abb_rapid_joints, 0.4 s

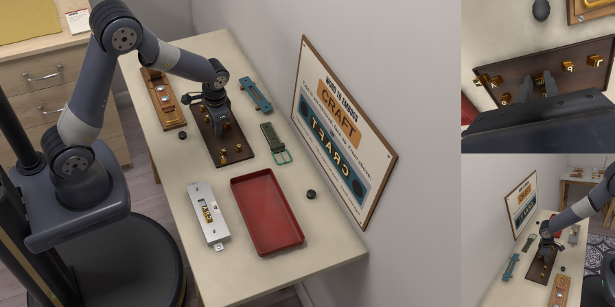R joints -4 37 93 0 49 6, 492 30 32, 0 0 -100, 3 100 0, 26. Torso joints 414. Base. Camera 116 -862 1117, 27 56 -78, 90 -44 0
MoveAbsJ [-3.9,37.3,93.3,0.1,49.4,5.7], vmax, fine, tool0;
g_MoveTo 25.7;
Set_torso [414.3];
Set_base [0.0,0.0,0.0];

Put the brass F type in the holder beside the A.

MoveAbsJ [-4.0,37.4,93.1,0.1,49.5,5.7], vmax, fine, tool0;
g_MoveTo 6.7;
Set_base [-0.1,0.0,0.0];
